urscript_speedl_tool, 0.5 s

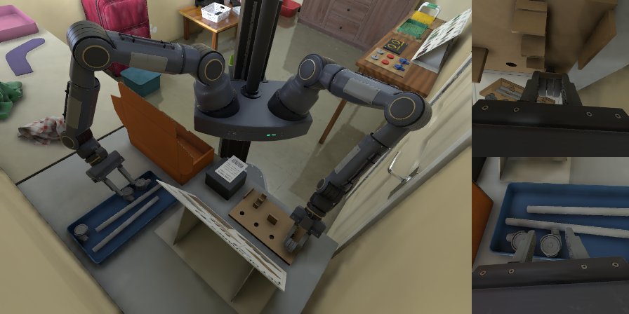R -278 801 501, 64 68 -36, -49 0 -87, 47. L 302 827 340, -44 71 -55, 78 0 -63, 31. Base. Camera 868, 10 76 64, 99 -13 0

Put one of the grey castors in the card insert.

speedl(in_tool([0.000, 0.000, 0.000, 0.00, 0.00, 0.00]), a=5) # right
rq_move(147) # right
speedl(in_tool([0.019, 0.000, 0.005, 0.00, -0.22, 0.00]), a=5) # left
rq_move(148) # left
set_base([0.000, 0.000, 0.000])
